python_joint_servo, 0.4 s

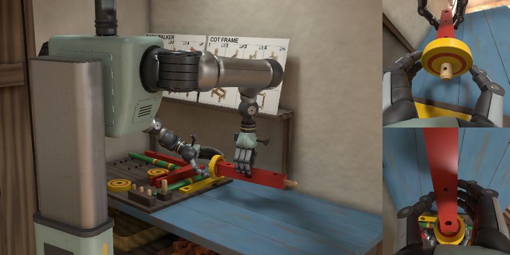R joints 86 25 -106 69 -72 2 -44, 622 -195 151, 1 -1 -100, -100 3 -1, 39, tips 0 -29 144, 23 28 147, 0 28 147, -23 28 146. L joints 58 23 -89 56 -22 38 113, 628 -41 127, 8 -92 -39, -95 5 -31, 94, tips 0 57 145, 23 -53 147, 0 -55 147, -23 -78 145. Torso joints 827. Base. Camera -1014 -947 731, 83 51 -23, 53 -85 0
right.servo_j([1.497, 0.433, -1.843, 1.199, -1.257, 0.029, -0.761])
right.gripper.move(0.039)
right.move_thumb(0.000, -0.029, 0.144)
right.move_index(0.023, 0.028, 0.147)
right.move_middle(0.000, 0.028, 0.147)
right.move_ring(-0.023, 0.028, 0.146)
left.servo_j([1.014, 0.400, -1.552, 0.983, -0.390, 0.656, 1.964])
left.gripper.move(0.094)
left.move_thumb(0.000, 0.057, 0.145)
left.move_index(0.023, -0.053, 0.147)
left.move_middle(0.000, -0.055, 0.147)
left.move_ring(-0.023, -0.078, 0.145)
torso.move(0.827)
base.move(0.000, 0.000, 0.000)

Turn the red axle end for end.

right.servo_j([1.499, 0.433, -1.843, 1.201, -1.259, 0.028, -0.758])
right.gripper.move(0.025)
right.move_thumb(0.000, -0.005, 0.137)
right.move_index(0.023, 0.014, 0.143)
right.move_middle(0.000, 0.013, 0.143)
right.move_ring(-0.023, 0.014, 0.143)
left.servo_j([1.013, 0.399, -1.553, 0.982, -0.390, 0.657, 1.963])
left.gripper.move(0.099)
left.move_thumb(0.000, 0.060, 0.145)
left.move_index(0.023, -0.056, 0.147)
left.move_middle(0.000, -0.058, 0.147)
